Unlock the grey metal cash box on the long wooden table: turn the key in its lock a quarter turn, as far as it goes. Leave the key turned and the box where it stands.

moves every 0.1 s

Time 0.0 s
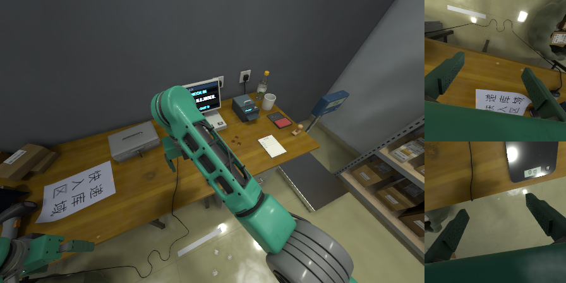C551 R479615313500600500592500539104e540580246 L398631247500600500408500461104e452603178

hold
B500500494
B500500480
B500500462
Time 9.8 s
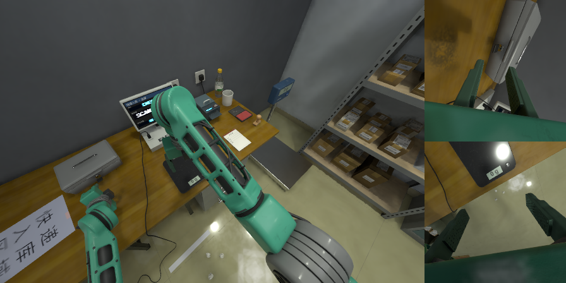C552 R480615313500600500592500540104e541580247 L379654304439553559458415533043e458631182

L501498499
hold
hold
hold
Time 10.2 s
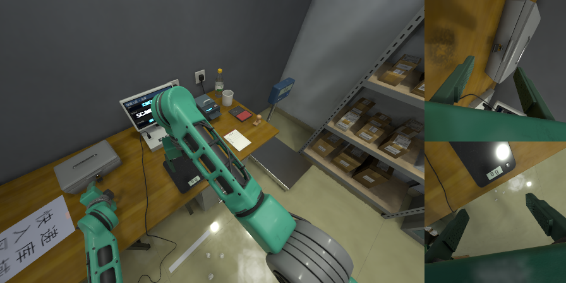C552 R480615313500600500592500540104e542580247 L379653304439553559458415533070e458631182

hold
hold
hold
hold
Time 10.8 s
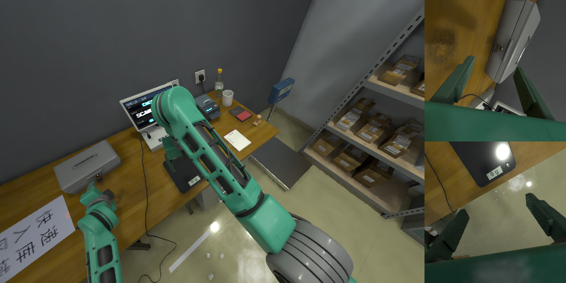C552 R480615313500600500592500540104e542580247 L379653304439553559458415533070e458631182

hold
hold
hold
hold
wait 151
done
